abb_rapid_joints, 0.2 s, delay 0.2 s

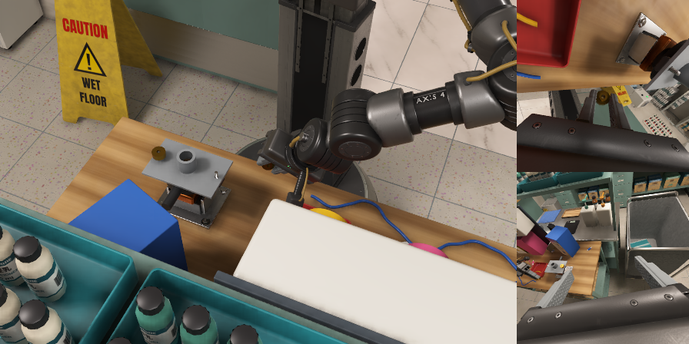R joints 20 106 12 138 -50 6 -51, 442 -372 429, 74 34 -58, 42 -91 -1, 110. L joints 89 48 -113 114 -39 15 -10, 422 169 84, -17 -59 -79, 28 -79 54, 23. Torso joints 797. Camera 1029 536 972, -51 -33 -79, -54 84 -1
T_ROB_R: MoveAbsJ [19.7,106.0,12.4,138.1,-50.1,6.4,-51.4], vmax, fine, tool0;
T_ROB_R: g_MoveTo 110.0;
T_ROB_L: MoveAbsJ [89.0,47.5,-113.3,114.2,-39.3,15.0,-10.4], vmax, fine, tool0;
T_ROB_L: g_MoveTo 22.9;
Set_torso [796.9];

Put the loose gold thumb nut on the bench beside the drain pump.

T_ROB_R: MoveAbsJ [19.6,105.9,12.3,138.4,-50.1,6.0,-51.4], vmax, fine, tool0;
T_ROB_L: MoveAbsJ [83.3,40.9,-113.6,101.6,-46.4,25.4,24.3], vmax, fine, tool0;
T_ROB_L: g_MoveTo 12.2;
Set_torso [798.9];
